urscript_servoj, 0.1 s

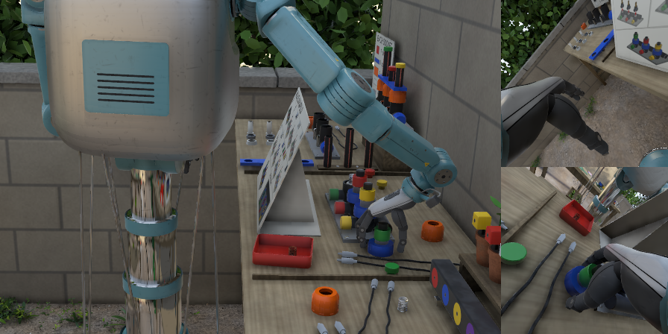R joints -37 38 35 53 87 -87 -148, -7 -546 20, 0 0 -100, 19 98 0, 69, tips 15 5 125, 21 89 126, 4 89 126. L joints 5 4 -65 102 -28 -84 65, 282 -35 94, 0 0 -100, -100 0 0, 96, tips 15 12 123, 21 -106 124, 4 -106 125. Torso joints 519. Base. Camera -1495 -416 670, 94 11 -31, 13 -99 2
servoj([-0.6511, 0.6688, 0.6177, 0.9213, 1.5225, -1.5224, -2.5876]) # right
rq_move(71) # right
set_thumb([0.015, 0.005, 0.125]) # right
set_index([0.021, 0.089, 0.126]) # right
set_middle([0.004, 0.089, 0.126]) # right
servoj([0.0959, 0.0661, -1.1400, 1.7732, -0.4881, -1.4693, 1.1342]) # left
rq_move(0) # left
set_thumb([0.015, 0.012, 0.123]) # left
set_index([0.021, -0.106, 0.124]) # left
set_middle([0.004, -0.106, 0.125]) # left
set_torso([0.519])
set_base([0.000, 0.000, 0.0000])

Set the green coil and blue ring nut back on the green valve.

servoj([-0.6533, 0.6682, 0.6188, 0.9252, 1.5220, -1.5218, -2.5846]) # right
rq_move(77) # right
set_thumb([0.015, 0.007, 0.125]) # right
set_index([0.021, 0.088, 0.126]) # right
set_middle([0.004, 0.086, 0.126]) # right
